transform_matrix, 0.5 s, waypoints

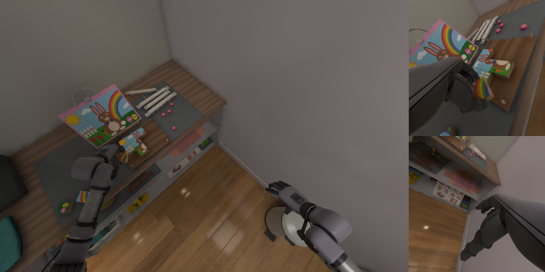R 260 -329 96, 0 0 -100, 86 52 0, 96, tips 15 -12 123, 26 105 124, 5 106 125, -16 106 122, -40 102 103. L 448 429 92, 0 0 -100, -99 -15 0, 46, tips 15 -16 124, 23 -76 125, 5 -76 125, -12 -41 57, -27 -39 53. Base. Head 1 64. Camera 221 1 832, 43 1 -90, 2 -100 0
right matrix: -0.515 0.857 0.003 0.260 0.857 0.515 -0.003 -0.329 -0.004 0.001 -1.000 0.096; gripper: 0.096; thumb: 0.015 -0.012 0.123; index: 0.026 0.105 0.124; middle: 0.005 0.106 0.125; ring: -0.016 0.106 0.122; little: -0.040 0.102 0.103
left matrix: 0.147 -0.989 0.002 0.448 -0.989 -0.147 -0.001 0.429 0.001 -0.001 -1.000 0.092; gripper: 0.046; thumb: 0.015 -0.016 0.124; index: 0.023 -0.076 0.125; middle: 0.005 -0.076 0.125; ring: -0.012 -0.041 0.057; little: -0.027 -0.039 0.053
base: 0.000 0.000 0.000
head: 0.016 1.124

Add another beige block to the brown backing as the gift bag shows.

right matrix: -0.506 0.862 0.002 0.260 0.862 0.506 0.003 -0.329 0.002 0.003 -1.000 0.096
left matrix: 0.607 -0.794 0.000 0.544 -0.794 -0.607 0.002 0.344 -0.002 -0.001 -1.000 0.074; gripper: 0.031; thumb: 0.016 -0.034 0.121; index: 0.022 -0.067 0.124; middle: 0.005 -0.067 0.123; ring: -0.012 -0.042 0.056; little: -0.027 -0.039 0.051
